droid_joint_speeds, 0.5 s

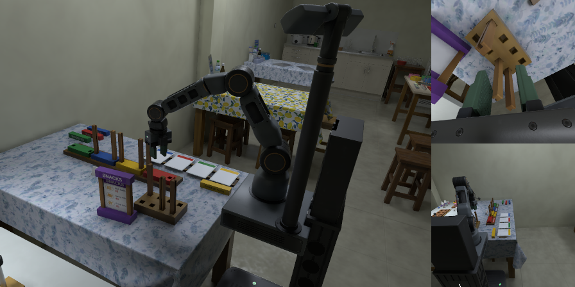R joints -14 25 98 -1 56 41, 515 111 250, 1 -1 -100, -45 -89 1, 34. Torso joints 553. Base. Camera -141 1045 839, 36 -83 -42, -90 -43 8

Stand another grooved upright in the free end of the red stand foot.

[-0.27, -0.13, 0.33, 0.00, -0.19, -0.42, 0.63, 0.000, 0.000, 0.000, 0.000]
